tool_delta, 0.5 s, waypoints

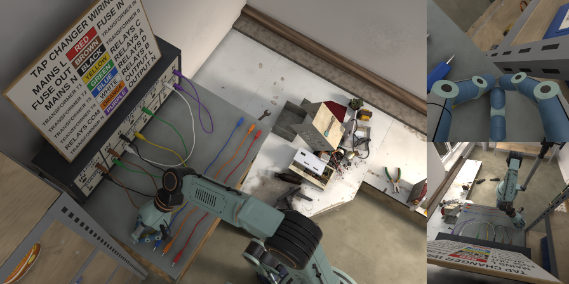R -138 1212 192, -48 72 -50, -87 -35 34, 5, tips 0 -12 146, 9 5 145, -9 5 145. Base. Camera 1246, 7 92 39, 100 -7 0

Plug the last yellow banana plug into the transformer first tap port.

R490494477510506488519t500491500i508506501m491505501 B500500500
